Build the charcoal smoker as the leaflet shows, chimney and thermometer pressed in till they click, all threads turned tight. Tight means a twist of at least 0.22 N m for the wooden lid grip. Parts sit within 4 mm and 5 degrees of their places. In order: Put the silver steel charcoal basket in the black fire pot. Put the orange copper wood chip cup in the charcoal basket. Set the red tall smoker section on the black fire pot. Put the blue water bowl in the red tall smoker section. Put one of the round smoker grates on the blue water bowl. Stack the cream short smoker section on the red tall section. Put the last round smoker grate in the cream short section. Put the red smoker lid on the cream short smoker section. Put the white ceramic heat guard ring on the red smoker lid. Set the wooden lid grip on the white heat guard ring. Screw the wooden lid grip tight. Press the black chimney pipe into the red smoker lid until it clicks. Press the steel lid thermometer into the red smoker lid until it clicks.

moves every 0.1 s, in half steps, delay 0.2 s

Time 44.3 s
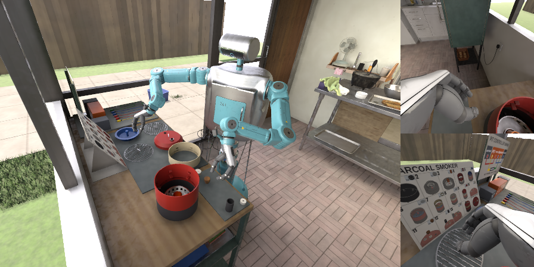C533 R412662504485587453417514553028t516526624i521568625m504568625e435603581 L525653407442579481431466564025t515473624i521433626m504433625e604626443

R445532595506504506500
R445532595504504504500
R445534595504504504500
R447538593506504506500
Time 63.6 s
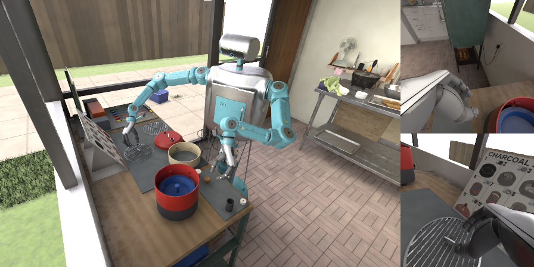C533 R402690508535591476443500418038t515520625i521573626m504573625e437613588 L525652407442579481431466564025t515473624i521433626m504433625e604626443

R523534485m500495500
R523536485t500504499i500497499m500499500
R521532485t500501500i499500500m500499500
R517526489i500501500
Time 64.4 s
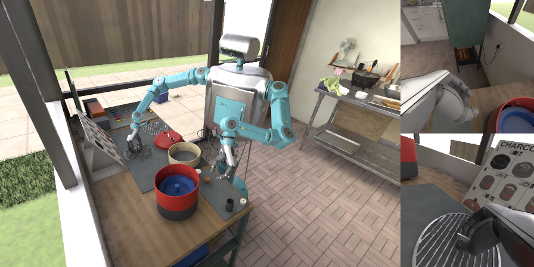C533 R409700503535591476443500418026t515526625i521567625m504568625e438618585 L525653407442579481431466564025t515473624i521433626m504433625e604626443

Rt500506500i500495500m500495500
hold
Rt500506500i500495500m500495500
Rt500505500i500495500m500495500
Rt500505500i500495500m500495500
Rt500505500i500495500m500495500
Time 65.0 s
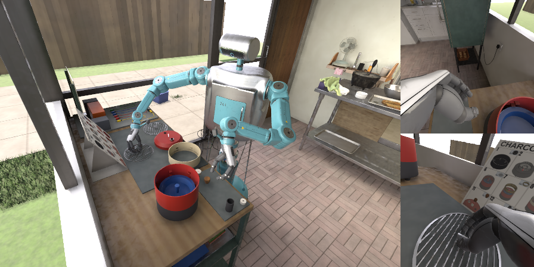C533 R409700503535591476443500418016t515532625i521563625m504563625e438618585 L525653407442579481431466564025t515473624i521433626m504433625e604626443

Rt500506500i500495500m500495500
Rt500500499i500495500m500495500
R500500498i500494500m500495500
Rt500506498i500498499m500499499
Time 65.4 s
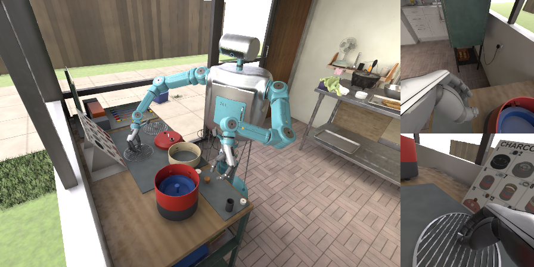C533 R409700503535591476443500418006t515536625i521557626m504557625e438618585 L525652407442579481431466564025t515473624i521433626m504433625e604626443

Rt501514497i499495497m501498498
Rt502520494i499491495m501496497
R502488498t502520493i499488495m501494497
R504468494500502500500t502518493
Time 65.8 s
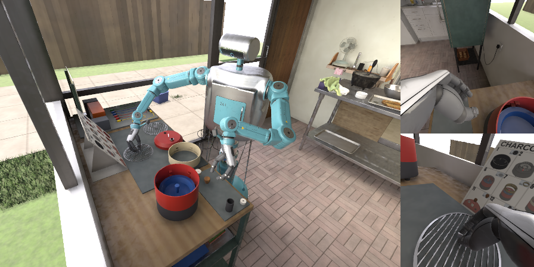C533 R409700503535591476443500418000t515539624i521554625m504554625e438618585 L525653407442579481431466564025t515473624i521433626m504433625e604626443

R513448481500504500500e488456503
R528438465500508500500
R541440452500510500500
R545446446500510500500
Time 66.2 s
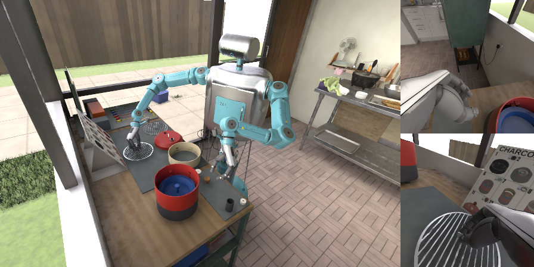C533 R410694502534591476442500418000t515541624i522554625m505555625e437613586 L525653407442579481431466564025t515473624i521433626m504433625e604626443

R545450444500510498500
R549448440500512498500
R553444435500512498500
R556440429500514500500
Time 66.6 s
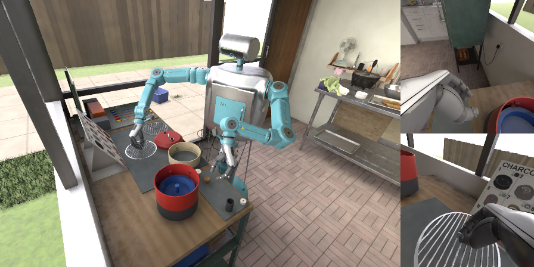C533 R419683491533591473437500422000t515541624i522554625m505555625e435603582 L525652407442579481431466564025t515473624i521433626m504433625e604626443

R556440429500514500500
R558442427498514500500
R560444427498514500500
R560444427500514500500e504488432
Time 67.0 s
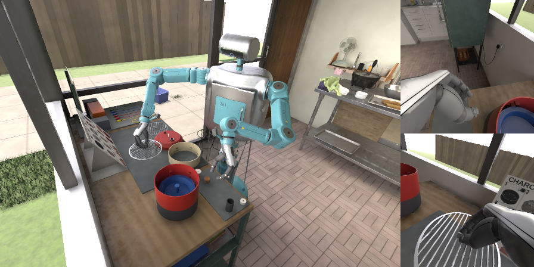C533 R430672476530591471430501429000t515541624i522554625m505555625e434601576 L525653407442579481431466564025t515473624i521433626m504433625e604626443

R560444427500512500500e508484424
R560444427500512500500e512482421
R560446427500514500500e518482417
R562450425500514500500e524482415
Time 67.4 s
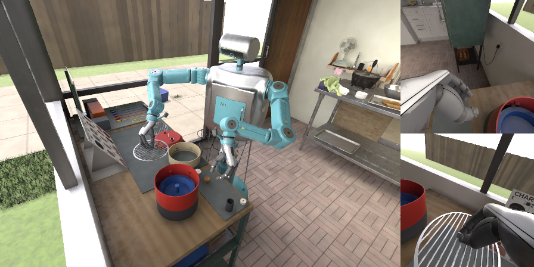C533 R441661463528591468424500435000t515541624i522554625m505555625e435599562 L525653407442579481431466564025t515473624i521433626m504433625e604626443

R562450425498512500500e533482410
R564456425500512500500e539482412
R564458423500514502500e549482408
R562470427500512502500e555490411
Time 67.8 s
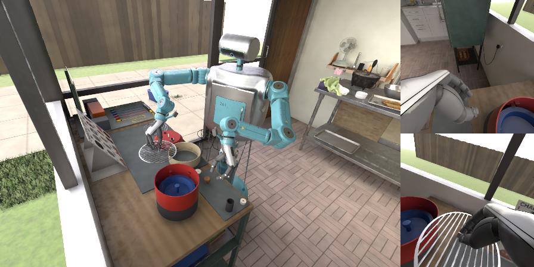C533 R454651447525591466418501443000t515541624i522554625m505555625e440596544 L525652407442579481431466564025t515473624i521433626m504433625e604626443

R556480433498510500500e554492425
R547500442498510500500
R541516450500510500500
R530534468500508500500
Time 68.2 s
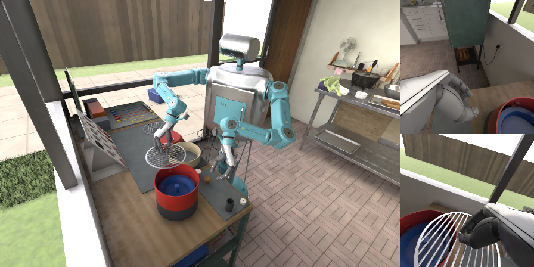C533 R468643429521591463413500451000t515541624i522554625m505555625e451593526 L525653407442579481431466564025t515473624i521433626m504433625e604626443

R515540483498506500500
R504530494
hold
Rt503518493i498489495
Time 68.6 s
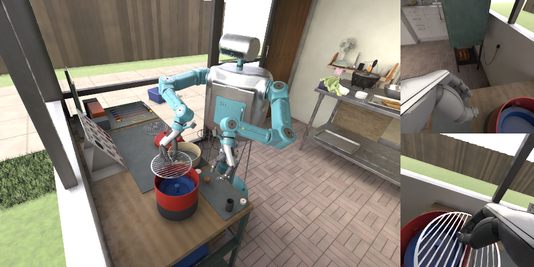C533 R475649422519591462410500457000t515541624i522554625m505555625e459597518 L525653406442579481431466564025t515473624i521433626m504433625e604626443

hold
hold
R513498477502504502500
R524498453504506504500
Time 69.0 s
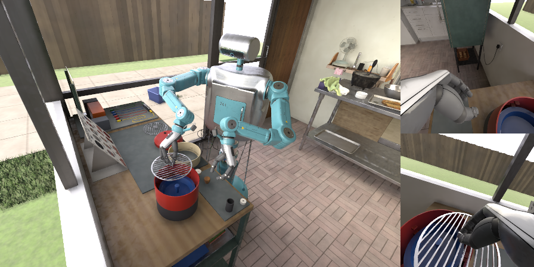C533 R475651421519590462410500457000t515541624i521554625m505555625e459598517 L525653407442579481431466564025t515473624i521433626m504433625e604626443

R535502440
R533506442502504502500
R522510459500504502500
R513514477
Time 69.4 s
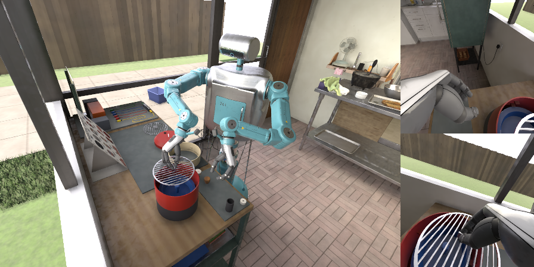C533 R479651413516591463409500459000t515541624i520554625m505555625e469599510 L525653406442579481431466564025t515473624i521433626m504433625e604626443

R505518490
R502522496e510506495
R500524500
R500526500
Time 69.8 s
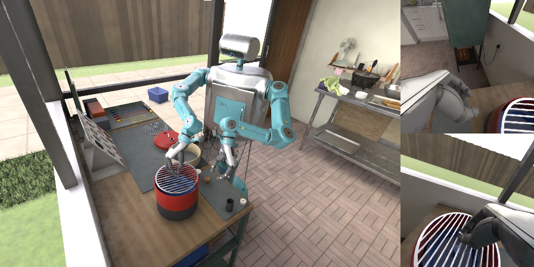C533 R482654407515592463408499461000t515541624i520554625m505555625e478602505 L525653407442579481431466564025t515473624i521433626m504433625e604626443

R500532500
R500532500
R502526500
R502518500e504522500
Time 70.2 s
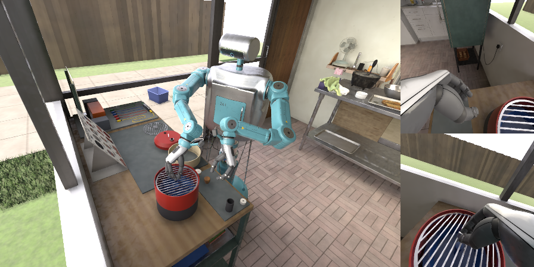C533 R482660407515592463408499461000t515541624i520554625m505555625e480605505 L525653407442579481431466564025t515473624i521433626m504433625e604626443

R502510502
hold
hold
hold
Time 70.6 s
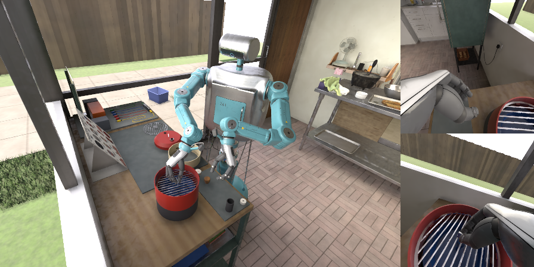C533 R482665407515592463408499461000t515541624i520554625m505555625e480609505 L525653407442579481431466564025t515473624i521433626m504433625e604626443

R500500500500504500500t502514495i500492497m500495498
R500500500500508500500t501505498i500497499m500498499
R502500500500510500500t500499500i500501500m500501500e516510495
R500498502502510500500t500499500i500501500m500501500e512510497
R497480510t500499500i500502500m500502500
